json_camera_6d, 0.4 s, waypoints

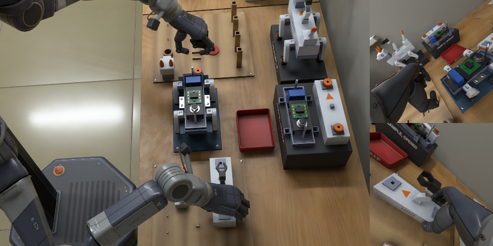R 102 218 1206, 7 53 85, 100 -8 -3, 57, tips 15 9 124, 21 81 125, 4 81 125, -12 81 122, -27 78 110. L 27 -197 1344, 5 65 76, -99 -8 14, 16, tips 17 -26 106, 17 -69 107, 7 -43 74, -10 -40 66, -21 -39 60. Base. Camera 1181, -7 -52 -85
{"right": {"position": [0.102, 0.218, 1.206], "rotation": [-0.054, -0.846, 0.531, 0.996, -0.083, -0.031], "gripper": 0.057, "thumb": [0.015, 0.009, 0.124], "index": [0.021, 0.081, 0.125], "middle": [0.004, 0.081, 0.125], "ring": [-0.012, 0.081, 0.122], "little": [-0.027, 0.078, 0.110]}, "left": {"position": [0.027, -0.197, 1.344], "rotation": [-0.157, 0.757, -0.634, -0.986, -0.085, 0.143], "gripper": 0.016, "thumb": [0.017, -0.026, 0.106], "index": [0.017, -0.069, 0.107], "middle": [0.007, -0.043, 0.074], "ring": [-0.010, -0.040, 0.066], "little": [-0.021, -0.039, 0.060]}, "base": [0.000, 0.000, 0.000]}

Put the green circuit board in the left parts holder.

{"right": {"position": [0.101, 0.211, 1.194], "rotation": [-0.054, -0.846, 0.531, 0.996, -0.083, -0.030], "gripper": 0.068, "thumb": [0.015, 0.005, 0.124], "index": [0.021, 0.087, 0.125], "middle": [0.004, 0.088, 0.125], "ring": [-0.012, 0.088, 0.122], "little": [-0.027, 0.088, 0.110]}, "left": {"position": [0.024, -0.124, 1.283], "rotation": [-0.024, 0.827, -0.561, -0.995, 0.037, 0.097], "gripper": 0.016, "thumb": [0.017, -0.025, 0.106], "index": [0.017, -0.068, 0.107], "middle": [0.007, -0.043, 0.074], "ring": [-0.010, -0.040, 0.066], "little": [-0.021, -0.039, 0.059]}, "base": [0.000, 0.000, 0.000]}
